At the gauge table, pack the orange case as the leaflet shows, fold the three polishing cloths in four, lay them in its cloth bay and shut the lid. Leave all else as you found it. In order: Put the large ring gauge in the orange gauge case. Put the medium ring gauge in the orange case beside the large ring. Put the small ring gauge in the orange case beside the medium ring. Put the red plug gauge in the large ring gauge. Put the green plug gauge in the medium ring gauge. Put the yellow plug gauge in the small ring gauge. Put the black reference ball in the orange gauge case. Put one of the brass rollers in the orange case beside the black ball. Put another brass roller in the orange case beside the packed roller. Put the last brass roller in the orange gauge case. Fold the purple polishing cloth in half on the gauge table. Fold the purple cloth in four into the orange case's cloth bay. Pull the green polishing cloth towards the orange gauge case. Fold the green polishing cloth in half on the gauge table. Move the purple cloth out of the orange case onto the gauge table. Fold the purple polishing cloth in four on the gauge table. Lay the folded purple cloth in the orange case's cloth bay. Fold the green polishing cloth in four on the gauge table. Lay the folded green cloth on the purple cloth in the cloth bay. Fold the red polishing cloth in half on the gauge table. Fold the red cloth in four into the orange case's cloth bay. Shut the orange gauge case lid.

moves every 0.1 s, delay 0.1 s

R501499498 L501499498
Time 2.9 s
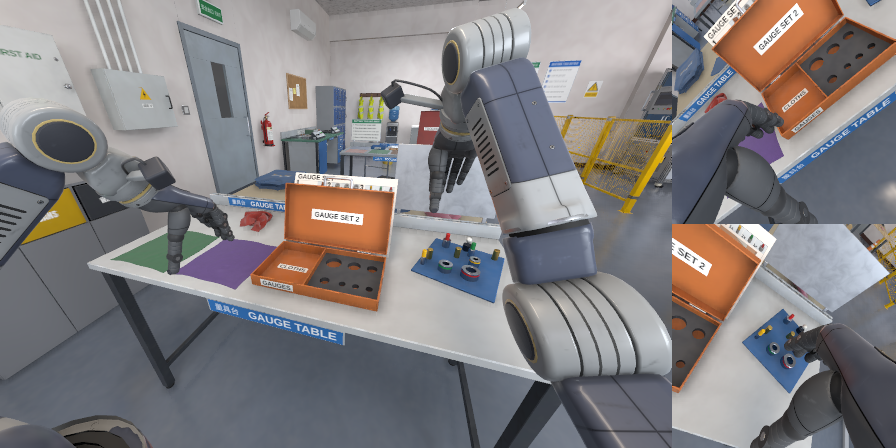C526 R547536359500600500538500593096t515488623i521606624m504606625r487607622l472604602e556546291 L438556343501600500463500407096t515512623i521394624m504394625r487393622l472396602e383555279 E522526

E493510
E477536
L500499499 E457566
E444587
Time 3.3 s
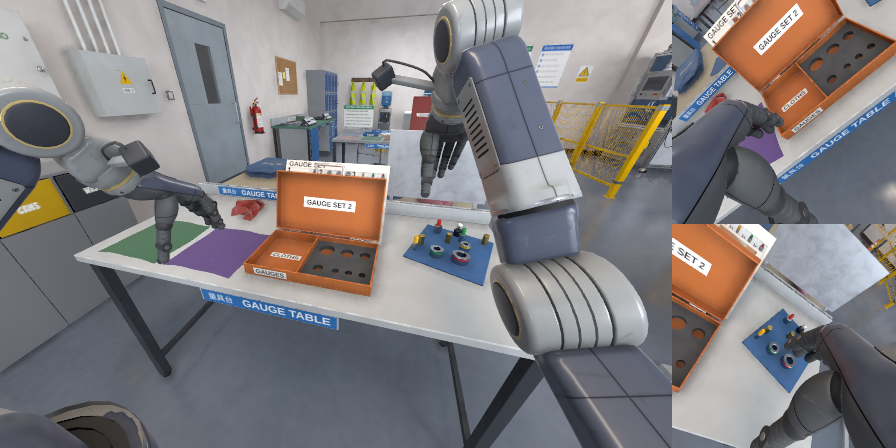C531 R539534362500600500532500595096t515488623i521606624m504606625r487607622l472604602e553544294 L431555340501600500468500405096t515512623i521394624m504394625r487393622l472396602e380553273 E519531

E444587
E458565
hold
hold
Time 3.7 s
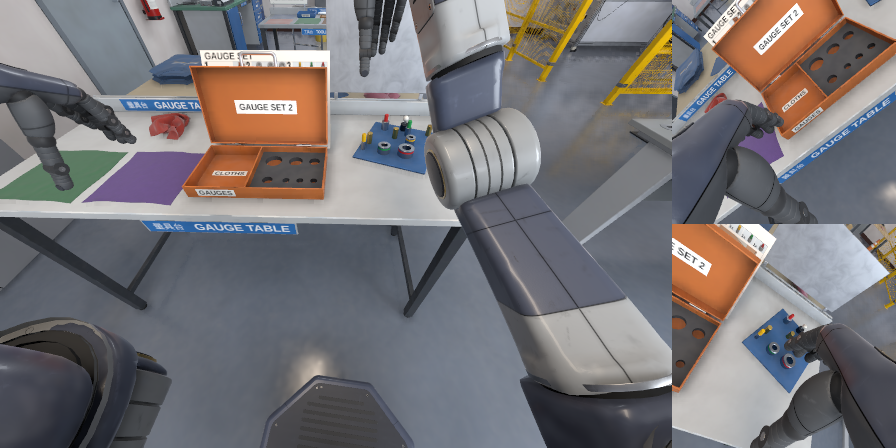C550 R509527371500600500511500599096t515488623i521606624m504606625r487607622l472604602e537537309 L408548326501600500490500401096t515512623i521394624m504394625r487393622l472396602e373546250 E506550

hold
hold
R501500499
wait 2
Le499505505
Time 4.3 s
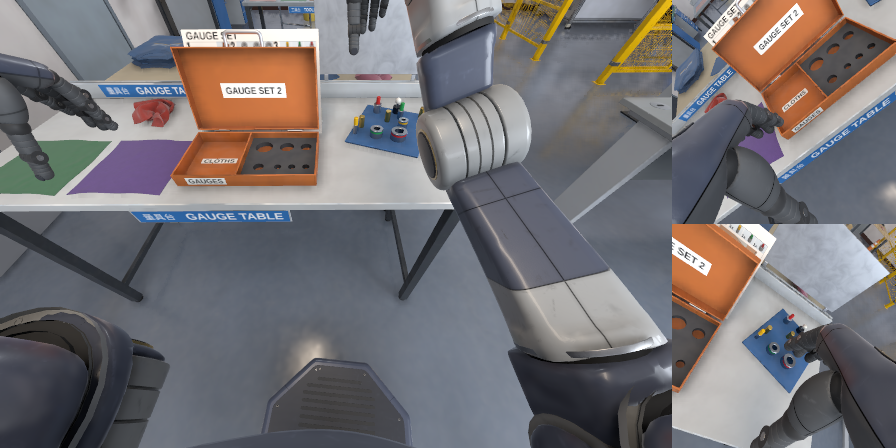C552 R506527372500600500509500600096t515488623i521606624m504606625r487607622l472604602e535537310 L406547325501600500492500400096t515512623i521394624m504394625r487393622l472396602e373546248 E505552

Le499511516
Le499515520
hold
hold
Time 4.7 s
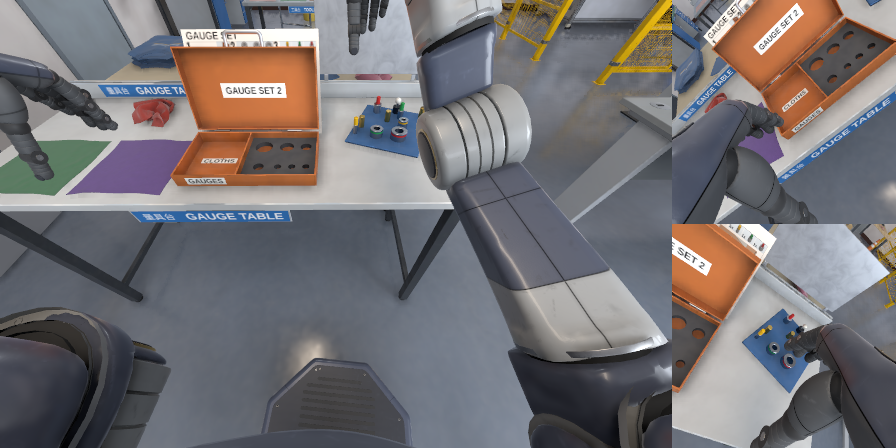C552 R506527372500600500509500600096t515488623i521606624m504606625r487607622l472604602e535536310 L406547325501600500492500400096t515512623i521394624m504394625r487393622l472396602e373550253 E505552

hold
hold
hold
hold
B502500500
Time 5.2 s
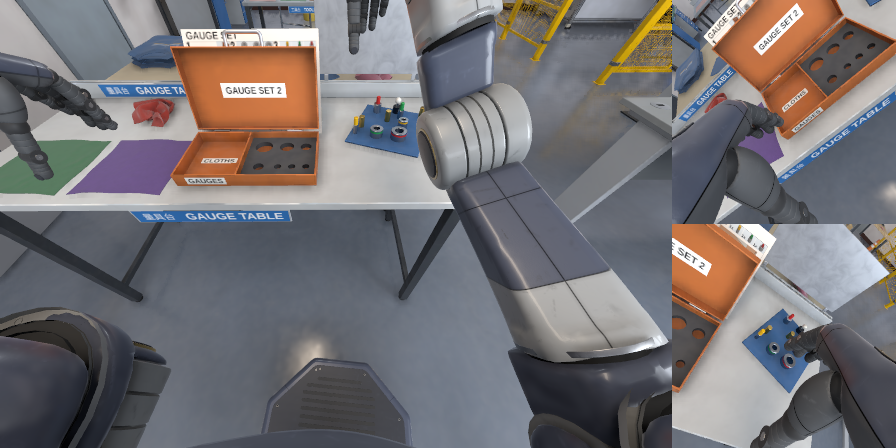C552 R506527372500600500509500600096t515488623i521606624m504606625r487607622l472604602e535536310 L406547325501600500492500400096t515512623i521394624m504394625r487393622l472396602e373550253 E505552

B509501502
B517501503
B526502505
B534503506
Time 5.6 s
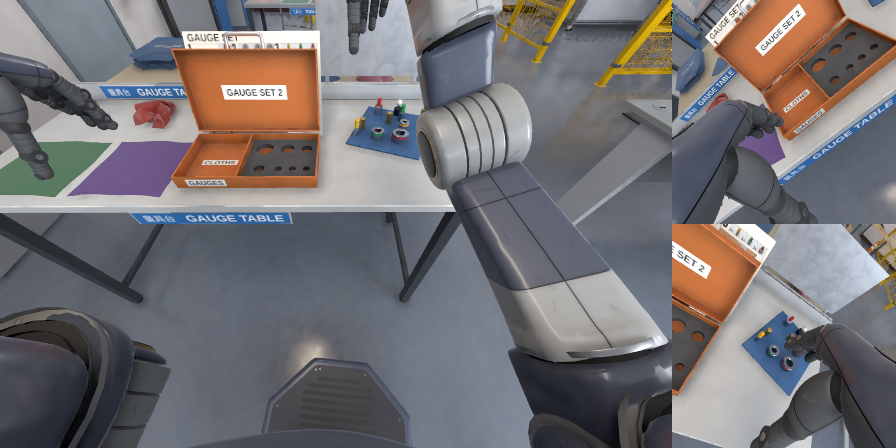C552 R506526373500600500509500600096t515488623i521606624m504606625r487607622l472604602e535536311 L406547325501600500492500400096t515512623i521394624m504394625r487393622l472396602e373550255 E505552

B540504507
B545504508
B550504509
B554504510
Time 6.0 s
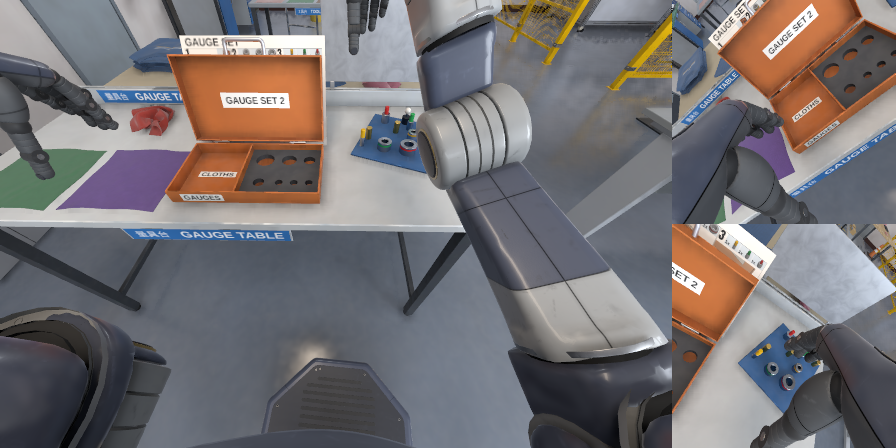C552 R506527373500600500509500600096t515488623i521606624m504606625r487607622l472604602e535536310 L406547325501600500492500400096t515512623i521394624m504394625r487393622l472396602e373550254 E505552

B557505511
B558505511
B557505510
B555505510
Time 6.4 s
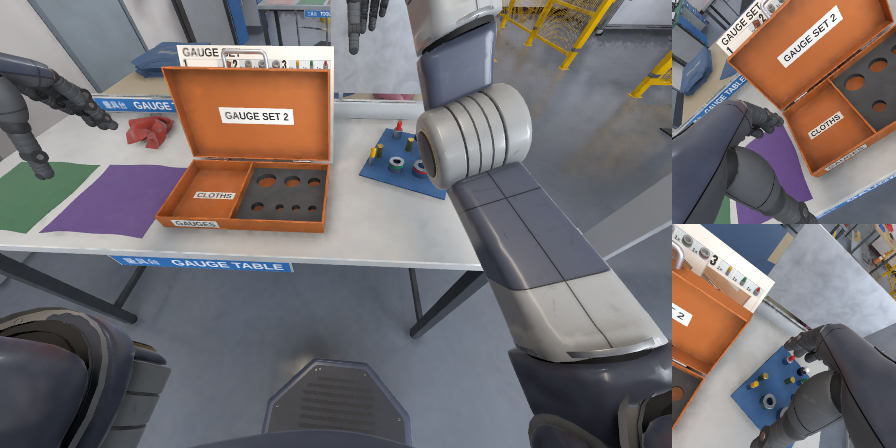C552 R506527372500600500509500600096t515488623i521606624m504606625r487607622l472604602e535536310 L406547325501600500492500400096t515512623i521394624m504394625r487393622l472396602e372550253 E505552

B553505510
B549504509
B544503508
B538503507
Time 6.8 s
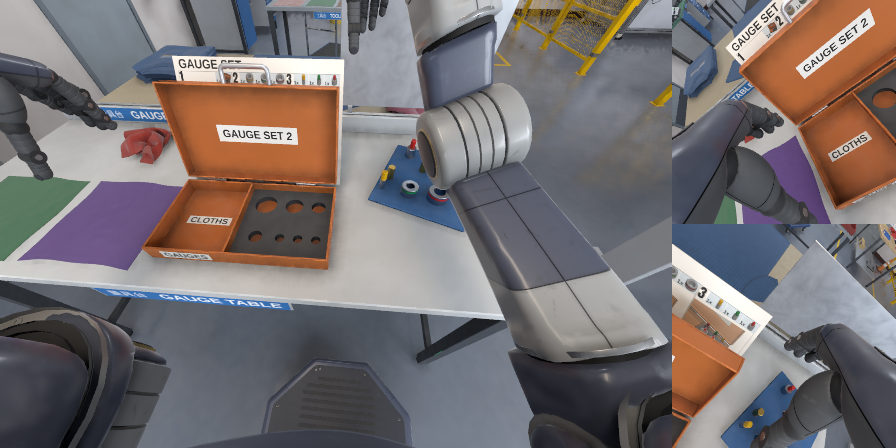C552 R506527372500600500509500600096t515488623i521606624m504606625r487607622l472604602e535536309 L406547324501600500492500400096t515512623i521394624m504394625r487393622l472396602e373550253 E505552

B531503506
B523502504
B515501502
B507500501
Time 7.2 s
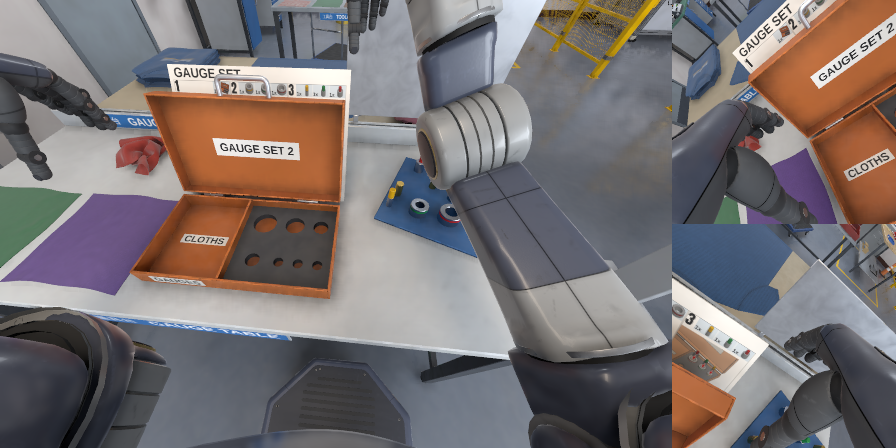C552 R506527372500600500509500600096t515488623i521606624m504606625r487607622l472604602e535536309 L406547324501600499492500400096t515512623i521394624m504394625r487393622l472396602e373550252 E505552

hold
hold
hold
hold
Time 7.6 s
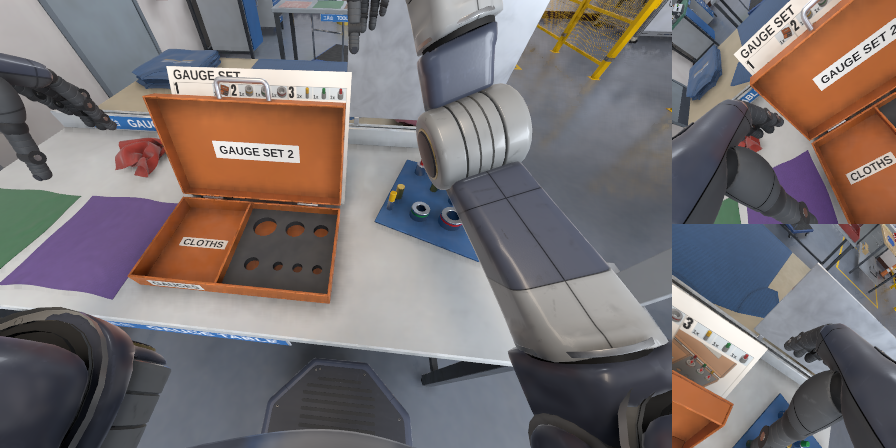C552 R506526372500600500509500600096t515488623i521606624m504606625r487607622l472604602e535536310 L406547324501600500492500400096t515512623i521394624m504394625r487393622l472396602e372550253 E505552

hold
R501497499 L501496499
R501490498e500491500 L501490498e500492500
R501484498e500485500 L501484498e500485500
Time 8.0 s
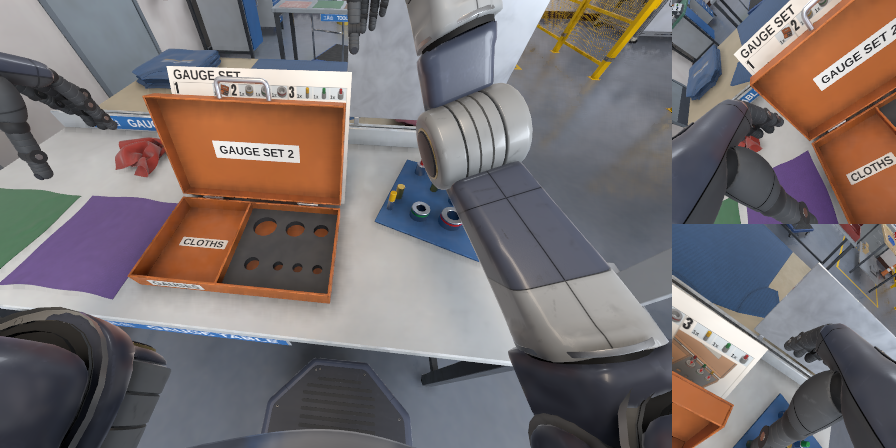C552 R506526372500600500509500600096t515488623i521606624m504606625r487607622l472604602e535536310 L406547325501600500492500400096t515512623i521394624m504394625r487393622l472396602e373550253 E505552

R502479498e499480499 L501479498e500481501
R502476499e498476498 L501476499e500478502
R501476499e499475499 L501476499e500478502
R501477498e500477499 L501477499e500479501
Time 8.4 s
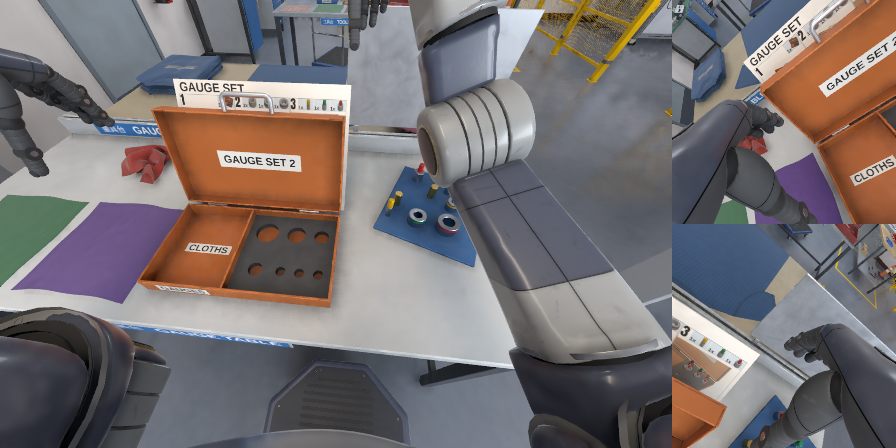C552 R506525372500600500509500600096t515488623i521606624m504606625r487607622l472604602e535535309 L406545325501600500492500400096t515512623i521394624m504394625r487393622l472396602e373549253 E505552

R501480498e500481500 L501480499e500481501
R501479499e499480500 L502479499e500480501
R501480499e500480500 L502479499e500480501
R501480498e500480500 L501480498e500481501
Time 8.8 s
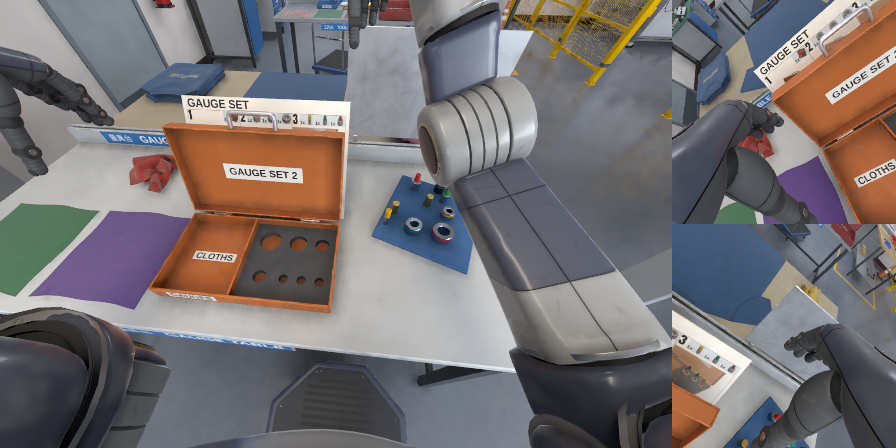C552 R506525372500600500509500600096t515488623i521606624m504606625r487607622l472604602e535534309 L406545325501600500492500400096t515512623i521394624m504394625r487393622l472396602e373549254 E505552

R502480498e500480500 L501479498e500481501
R501480499e500481500 L501480499e500481500
R501480499e499480500 L501480499e500480500
R501480499e499480500 L501479499e500480501
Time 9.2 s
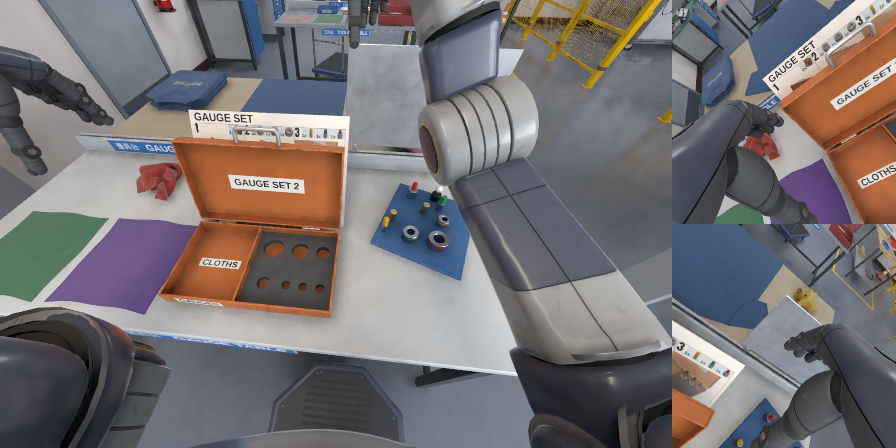C552 R506525372500600500509500600096t515488623i521606624m504606625r487607622l472604602e535533309 L406545325501600500492500400096t515512623i521394624m504394625r487393622l472396602e373548253 E505552

R501482498e500483501 L501482498e500482500
R502488498e501489502 L501488498e499487499
R502495498e501496502
hold
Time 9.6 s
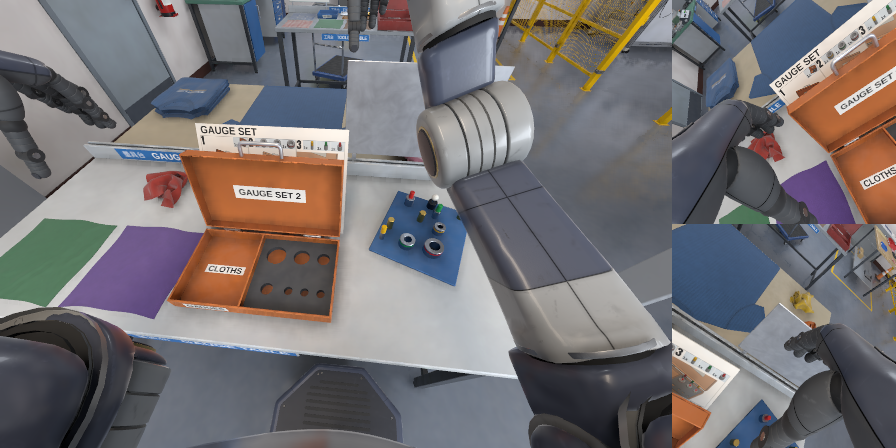C552 R506526372500600500509500600096t515488623i521606624m504606625r487607622l472604602e535536310 L406547324501600500492500400096t515512623i521394624m504394625r487393622l472396602e373550253 E505552

L501499499
hold
hold
R505505499499499503500t500504501i500496501m500496500r500496500l500497502
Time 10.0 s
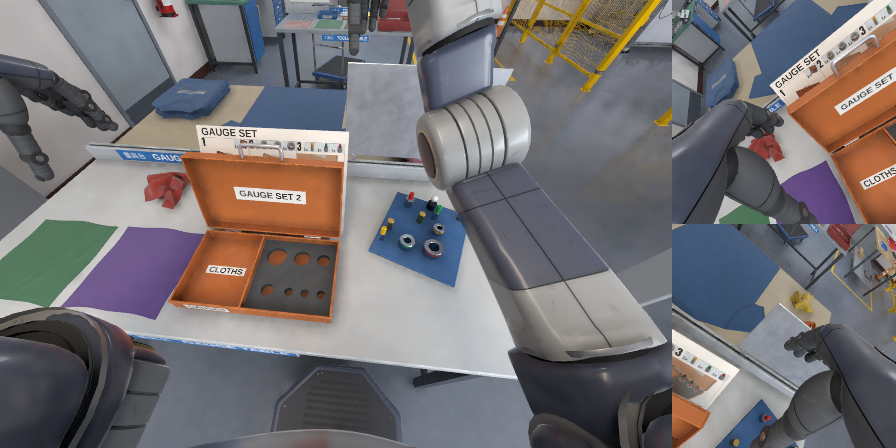C552 R506527372500600500509500600096t515488623i521606624m504606625r487607622l472604602e535537310 L406547324501600500492500400096t515512623i521394624m504394625r487393622l472396602e373550253 E505552

R510512501497497506500t500512501i500488501m500488500r500488500l500491505
R514520503496496509500t500511501i500491501m500488500r500488500
R517524503495495511500t500506500m500495500r500495500l500497502
R518526503495495512500t500501500r500497500l501498501
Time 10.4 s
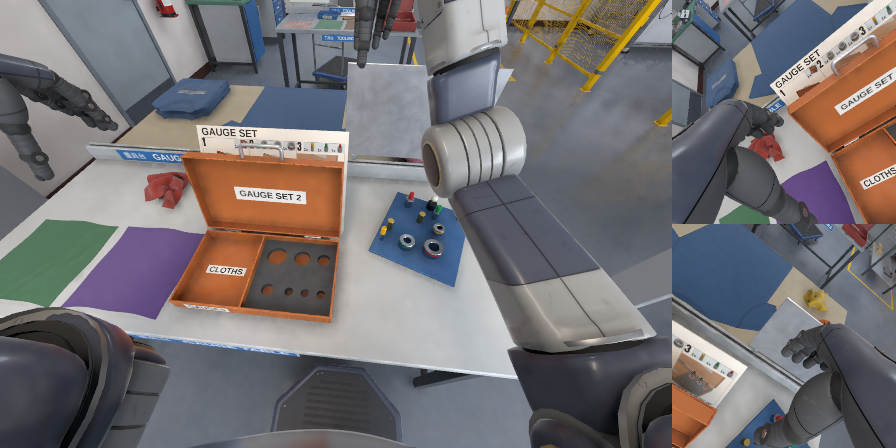C552 R511535373488599494502507600081t515499624i521595626m504595625r488595622l472596606e541546313 L406547324501600500492500400096t515512623i521394624m504394625r487393622l472396602e373550253 E505552

R518526503495495512500t500507501i500495500m500498500
R517526503495495511500t500502500i500498500
R517526503495495511500t500507500i500498500m500498500
R517526503495495512500t500498500i500501500m500499500
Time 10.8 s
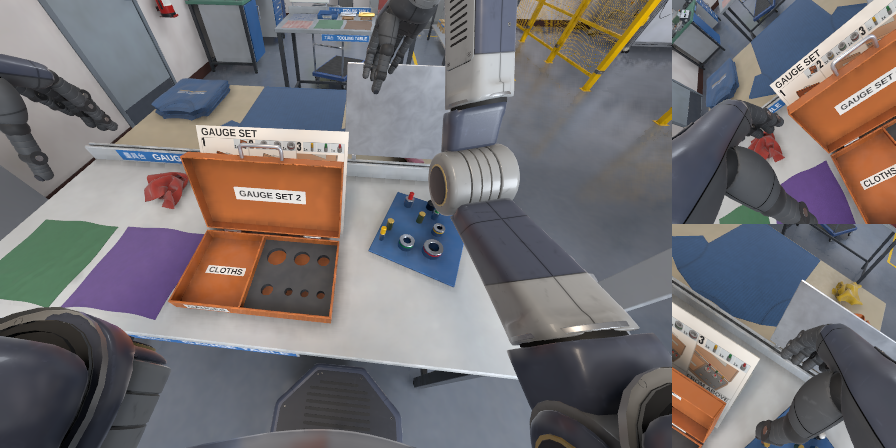C552 R516546375473595486494513599076t515503625i521593626m504594625r488594622l473595607e546555314 L406547324501600500492500400096t515512623i521394624m504394625r487393622l472396602e372550253 E505552

R517526503495495512500
R517527503494494511500t500496500
R517527503494494511500
R517527504495495512500
